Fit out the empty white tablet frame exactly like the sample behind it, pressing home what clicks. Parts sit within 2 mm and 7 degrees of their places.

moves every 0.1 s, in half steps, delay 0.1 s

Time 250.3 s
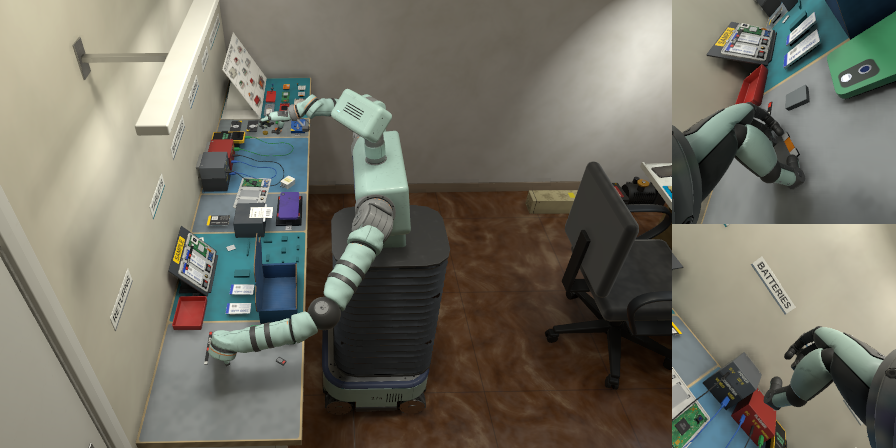C541 R432795719444583505418445482019t514517591i514561592m506537562e538794754 L413863505500600500554500416021t513485591i514440591m505463561e492803499

L503494500t501495499i501506499m500500497
L503488500i501506498m500500497
L502484501
L502480501m500500497
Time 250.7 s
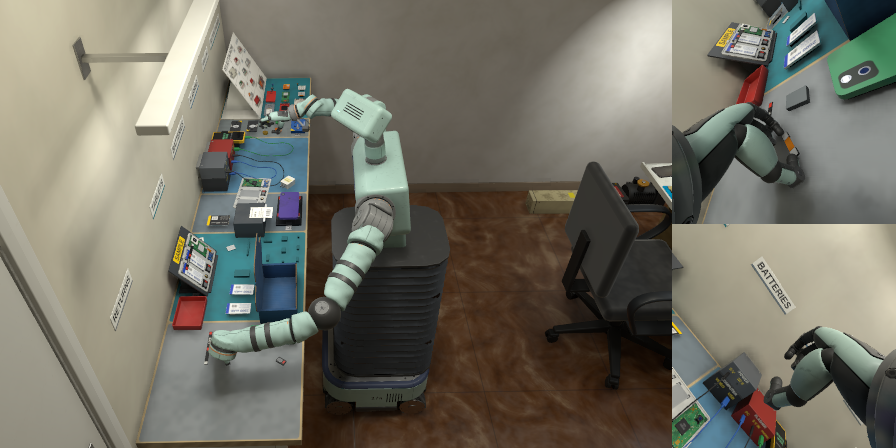C541 R432795719444583505418445482019t514517591i514561592m506537562e538794754 L413862505500600500554500416020t514484591i514440592m505463558e493803498

L502478501
L502478501
L502476501t499496498m500500498
L503476500
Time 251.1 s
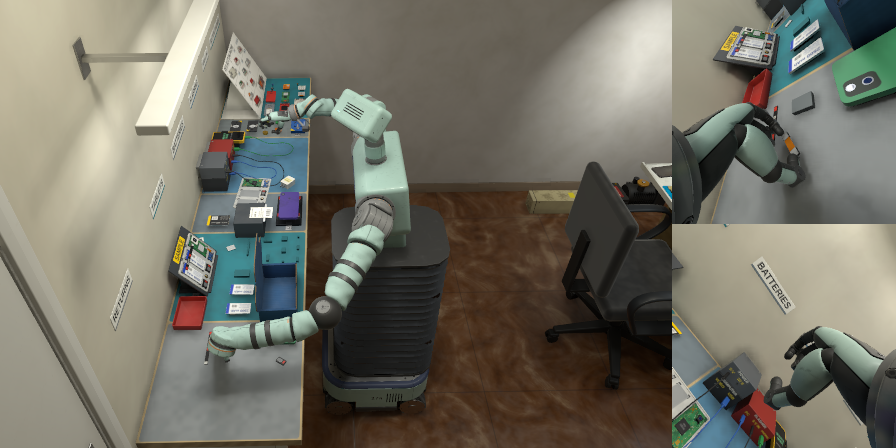C541 R432795719444583505418445482019t514517591i514561592m506537562e538794754 L413858505500600500554500416020t514485591i514440592m505463555e493801497

L503482500
L502490501m500499499
hold
hold
